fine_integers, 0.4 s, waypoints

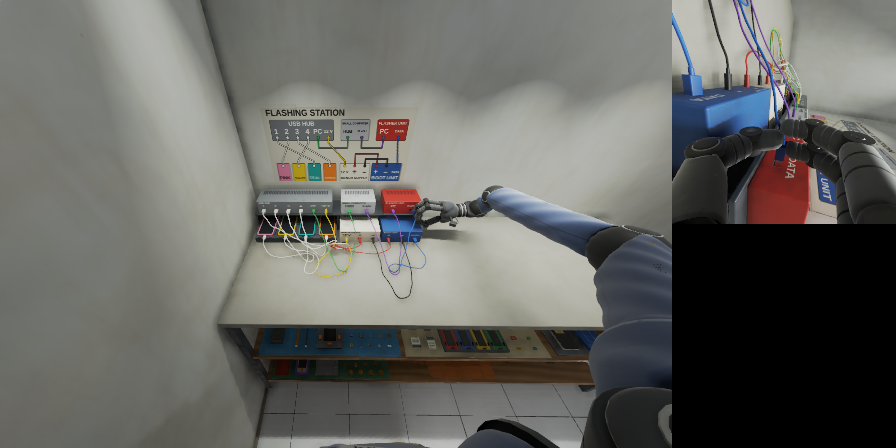R 873 -489 134, 21 96 -19, -3 20 98, 0, tips 0 -12 158, 15 5 159, -15 12 161. Base. Camera 141 -22 758, 75 -11 -65, -15 -99 -1
87268,-48895,13385,1662,22859,18795,0,0,-1225,15828,1517,533,15871,-1517,1205,16133,0,0,0

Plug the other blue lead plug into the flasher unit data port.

87422,-48900,13283,1724,22836,18772,0,0,-825,15632,1517,426,15787,-1517,504,15836,-7,-1,-1
